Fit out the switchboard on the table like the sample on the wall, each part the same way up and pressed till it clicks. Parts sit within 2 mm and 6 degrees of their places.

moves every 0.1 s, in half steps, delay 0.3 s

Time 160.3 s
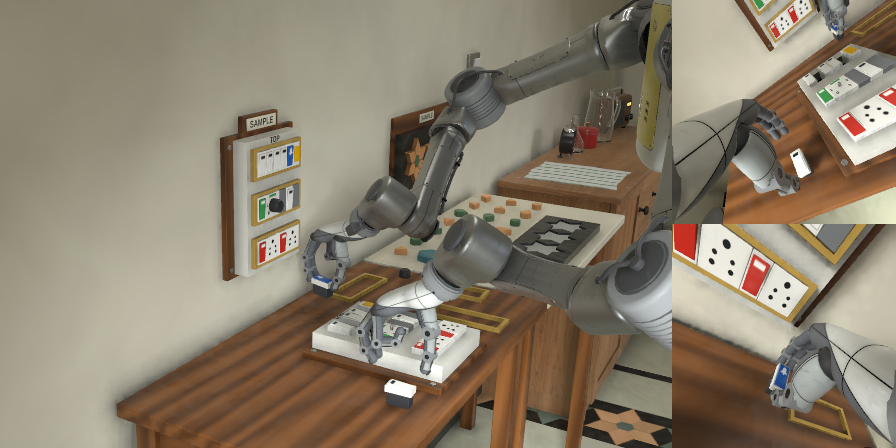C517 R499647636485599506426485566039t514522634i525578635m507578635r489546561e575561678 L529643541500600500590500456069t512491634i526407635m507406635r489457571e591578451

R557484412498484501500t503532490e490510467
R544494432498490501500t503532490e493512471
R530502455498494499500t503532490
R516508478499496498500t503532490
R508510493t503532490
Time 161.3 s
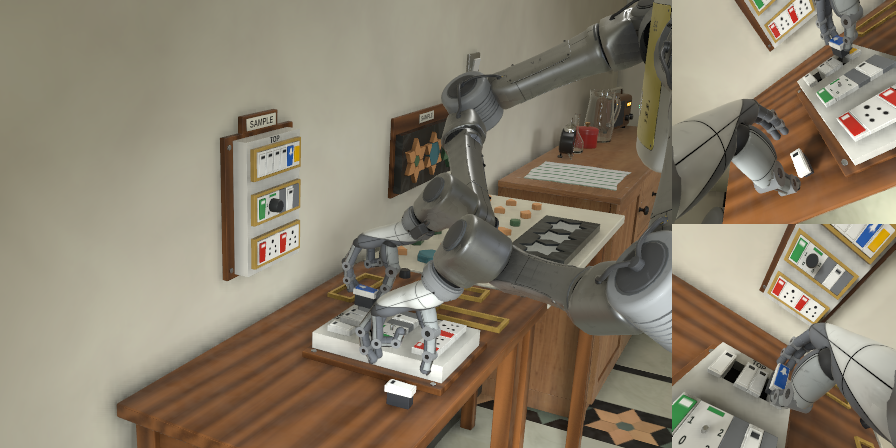C517 R518640605484599502416485551039t514522634i525578635m507578635r489546560e573563670 L529643541500600500590500456069t512491634i526407635m507406635r489457571e591578451

R502500499499498502500t503532490
R502504499t503532490
R502510501t503532490
R503514503t502532490
R502514501t502532490
R504514501t502532490
R504516501t502532490
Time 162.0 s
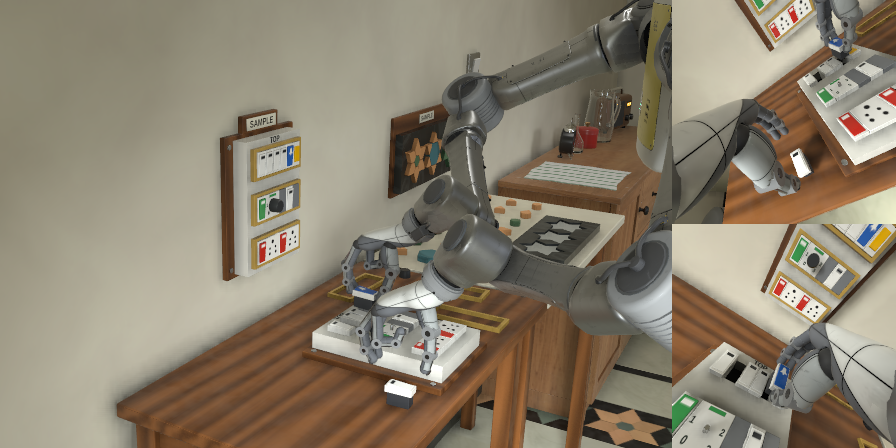C517 R518641604483599501415485551039t514522634i525578635m507578635r489546560e573564670 L529643540500600500590500456069t512491634i526407635m507406635r489457571e591578451

R502516501t502532490
R502516501t502532490e500504494
R502516501t502532490
R501510502t502532490
Rt502532490 L502500501
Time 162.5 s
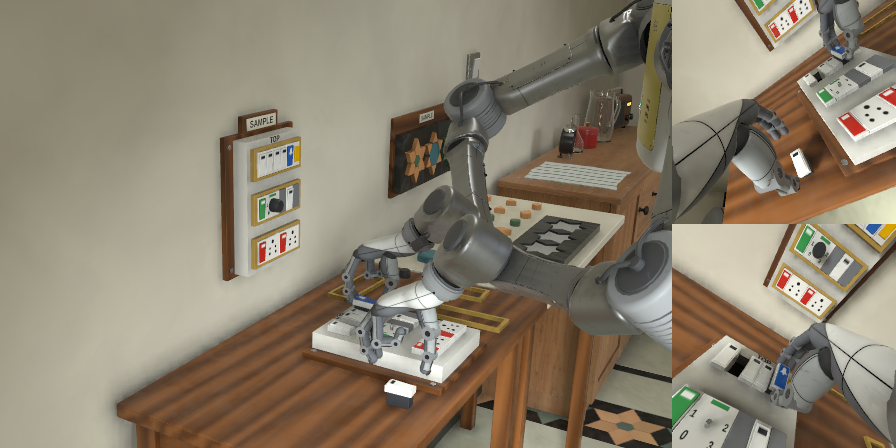C517 R518645604483599501415485551039t514522634i525578635m507578635r489546560e574566669 L529643540500600500590500456069t512491634i526407635m507406635r489457571e591578451

Rt502532490
Rt502532490
Rt501525494i499488497m499488497 Li499502500m499502500
Rt500509499i500496499m500496499 L502506501t501496500i499505500m499505500
Rt500499500i500501500m501500500 L502516501i500505500m500505500
R502498501m500501500 L502530501i500505500m500505500
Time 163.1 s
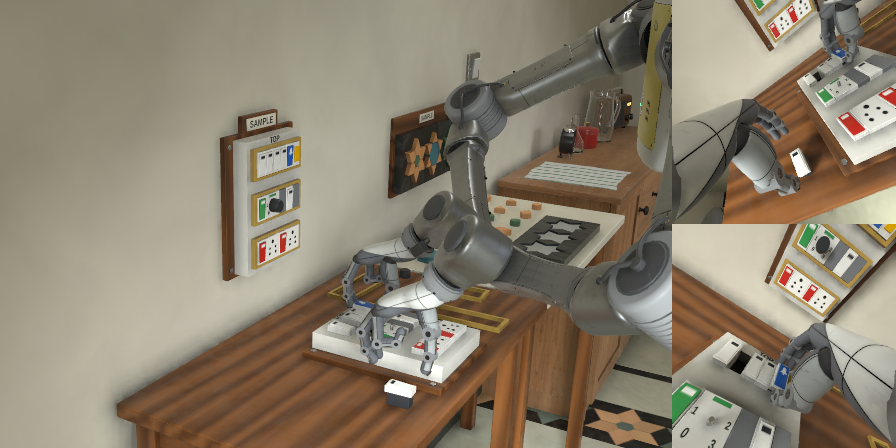C517 R518647604483599501415485551039t514522634i525577635m507578635r489546560e574567668 L529643540500600500590500456069t512491634i526407635m507406635r489457571e591579451

Ri500501500m500501500 L502536499t501496500i500505500m500505500
R502496501t500500499i500501500m500501500 L502534501i500505500m500505500
R502494501t500498500i500503500m500503500 L504526501t501496500i500505500m500505500
R502488501t499494500i500506500m500507500r500499503 L504516501t501496500i500505500m500505500
R501480504t499492500i500509500m500509500r500498506 L502508501t501496500i500505500m500505500
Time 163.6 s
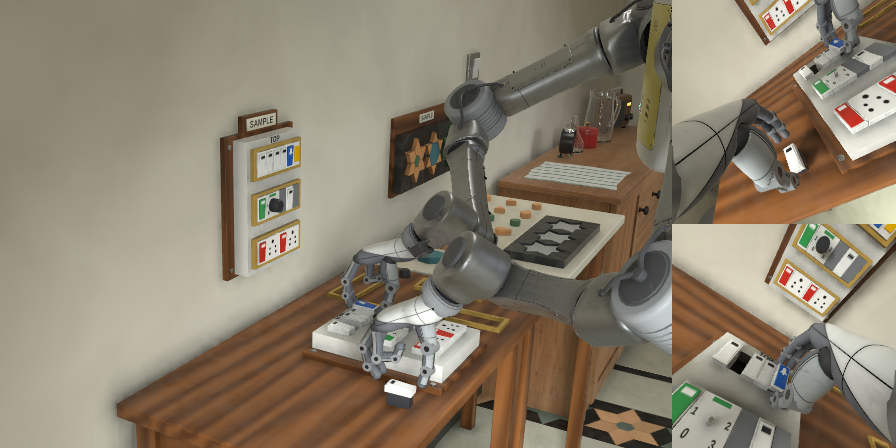C517 R518647604483599501415485551044t513520634i526580635m507580635r489546560e574567668 L529651541500600500590500456054t513485634i525416636m507415636r489457571e594583453

R495472506t499491500i500510500m500510500r500497507 Lt501496500i500505500m500505500
R488466508502500499500i500508500m500507500r500499506 Lt501496500i500505500m500505500
R470472517508500498500r500500505e482470495 Lt500501500i500502500m500505500
R453486525511500497500e480470487 Lt500493499i500503499m500503499
R460496520510500497500r500500502 Lt502480496i499508498m500507497r500499498
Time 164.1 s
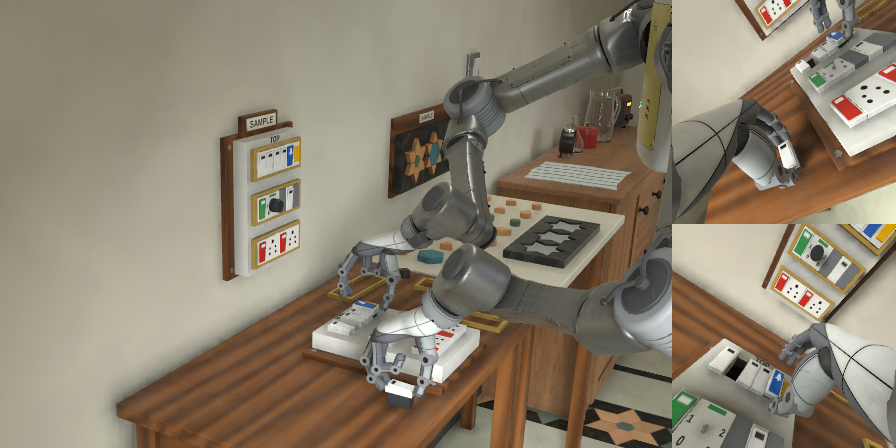C517 R517643605483599501415485551064t512511634i526590636m507591635r489543567e574565669 L529654540500600500590500456043t513481634i526422636m507422636r489457571e594584454

R477506513506500500500 Lt503469492i499513496m500512495r500500497
R492520507 L502494501t503468491i498515496m499514495r500500497
R501532504 L504490501t503468491i498517496m499516495r500500497
R505532503 L502484501t503469492r500500497
R503534503 L500482500t503469492r500500497
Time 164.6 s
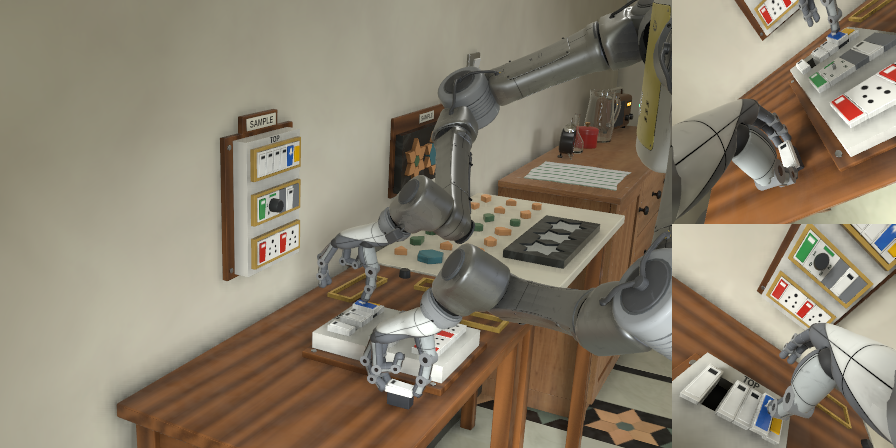C517 R508642609485598508415483550068t512509634i526593636m507593635r489544571e571560668 L529654540500600500590500456039t514479634i526424635m507423635r489456569e595584454

R503528503 L498482501t503468491r500499497
R503524503502500501500t500499501 L499486502t503468491m500515495r500499497
R501510504e498502492 Lt503468491r500499497
R503494503t500498501e495494497 L498496501t503468491r500499497
R503484503t500498501 Lt503468491i498516496
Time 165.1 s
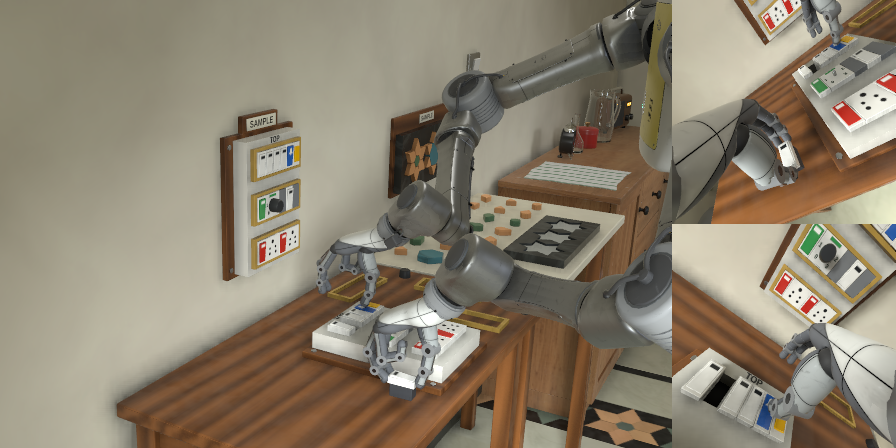C517 R508644609486599507414485549067t512510633i526593636m507593635r489544571e571562667 L530650540500600500590500456039t514479634i526424635m507424635r489456564e594582453

R505476503 Lt503468491r500499499
R506480500 Lt503468491r500499499
Lt503468491
R502498501t500501499 Lt503468491
Lt503468491
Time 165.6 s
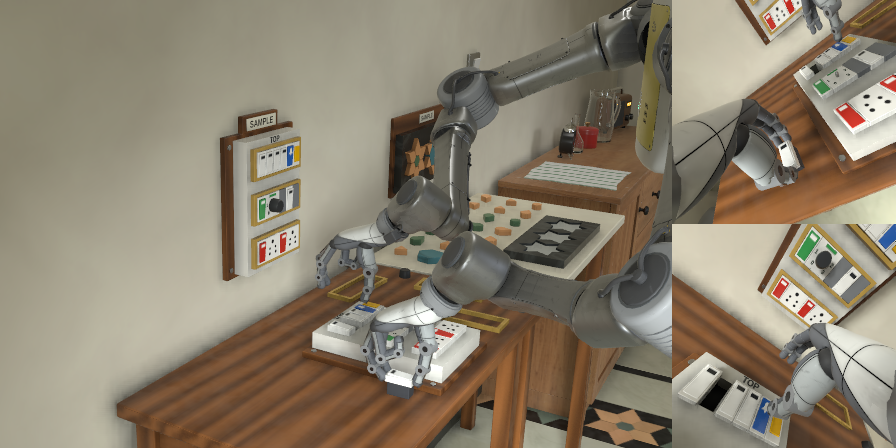C517 R508641610486599508415483549069t512508635i526593636m507593635r489544571e570560668 L529649540500600500590500456039t514479634i526424635m507424635r489454561e593582452

Lt503468491
Lt503468491
R504498507t499496500i500503500m499504500 L500494508t503468491e487498504
R506498519t499493500i500507500m499507500 L497490518t503468491
R506498542498502499500t499493500i500507500m500507500 L488478535t503468491
